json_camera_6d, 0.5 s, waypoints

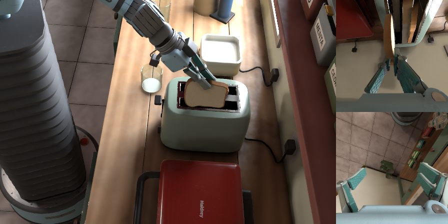R -574 207 800, -4 59 81, 95 -22 21, 120. L 98 -80 999, 63 56 54, 20 -78 59, 7. Camera 1059, 4 -59 -81
{"right": {"position": [-0.574, 0.207, 0.800], "rotation": [-0.304, -0.777, 0.551, 0.951, -0.221, 0.214], "gripper": 0.120}, "left": {"position": [0.098, -0.080, 0.999], "rotation": [-0.754, 0.262, 0.602, 0.198, -0.783, 0.590], "gripper": 0.007}}

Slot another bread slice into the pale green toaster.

{"right": {"position": [-0.575, 0.207, 0.800], "rotation": [-0.304, -0.777, 0.551, 0.952, -0.221, 0.214], "gripper": 0.120}, "left": {"position": [0.114, -0.096, 1.009], "rotation": [-0.799, 0.284, 0.530, 0.127, -0.782, 0.611], "gripper": 0.008}}
